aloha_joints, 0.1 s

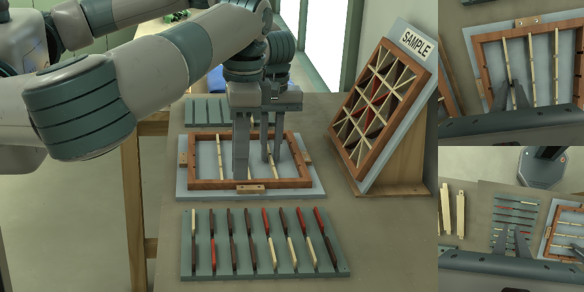R joints 118 52 -101 112 -70 94 -121, 529 -290 156, -1 0 -100, 0 100 0, 18. L joints 107 17 -112 90 -73 74 -22, 631 40 17, 0 0 -100, -100 0 0, 18. Torso joints 598. Camera 455 -1127 602, 4 90 -43, 100 -4 0
[1.868, 0.289, -1.949, 1.576, -1.282, 1.286, -0.378, 0.14, 2.064, 0.916, -1.766, 1.959, -1.221, 1.645, -2.116, 0.14, 0.598]

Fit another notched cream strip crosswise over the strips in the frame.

[1.879, 0.288, -1.942, 1.569, -1.269, 1.303, -0.385, 0.14, 2.063, 0.916, -1.767, 1.958, -1.222, 1.644, -2.116, 0.14, 0.599]
